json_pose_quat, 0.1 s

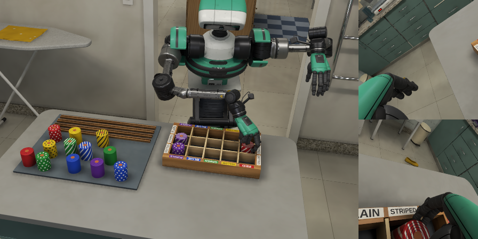R 572 102 74, 1 -1 -100, 76 65 0, 51, tips 14 13 124, 24 79 125, 6 79 126, -10 43 56, -22 42 51. L 443 363 292, 0 0 -100, -100 0 0, 96, tips 15 12 123, 21 -106 124, 4 -106 125, -13 -107 122, -28 -104 102. Base. Camera 1873 -212 1057, -83 1 -55, 0 100 2
{"right": {"position": [0.572, 0.102, 0.074], "rotation": [0.007, 0.416, 0.909, -0.004], "gripper": 0.051, "thumb": [0.014, 0.013, 0.124], "index": [0.024, 0.079, 0.125], "middle": [0.006, 0.079, 0.126], "ring": [-0.010, 0.043, 0.056], "little": [-0.022, 0.042, 0.051]}, "left": {"position": [0.443, 0.363, 0.292], "rotation": [0.001, 0.707, -0.707, 0.000], "gripper": 0.096, "thumb": [0.015, 0.012, 0.123], "index": [0.021, -0.106, 0.124], "middle": [0.004, -0.106, 0.125], "ring": [-0.013, -0.107, 0.122], "little": [-0.028, -0.104, 0.102]}, "base": [0.000, 0.000, 0.000]}

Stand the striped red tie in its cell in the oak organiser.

{"right": {"position": [0.571, 0.101, 0.085], "gripper": 0.066, "thumb": [0.014, 0.004, 0.124], "index": [0.024, 0.089, 0.125], "middle": [0.006, 0.090, 0.126], "ring": [-0.010, 0.042, 0.058], "little": [-0.022, 0.042, 0.054]}, "left": {"position": [0.443, 0.363, 0.293]}}
